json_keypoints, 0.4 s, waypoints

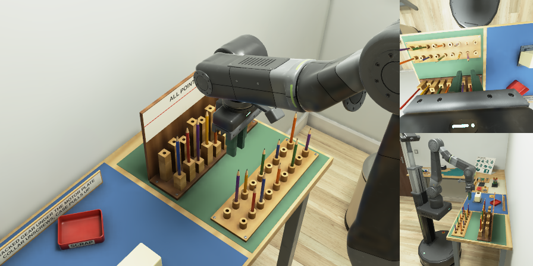R 467 -23 189, 0 0 -100, -23 97 0, 20. Base. Camera -34 456 890, 57 -44 -69, -61 -79 -1
{"arm": {"points": [466.7, -23.4, 308.6, 471.4, -42.7, 188.6, 462.1, -3.8, 188.6]}, "base": [0.0, 0.0, 0.000]}

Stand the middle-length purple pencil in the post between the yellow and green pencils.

{"arm": {"points": [448.8, -19.5, 238.9, 453.1, -38.6, 118.9, 443.8, 0.2, 119.0]}, "base": [-0.1, -0.1, 0.000]}
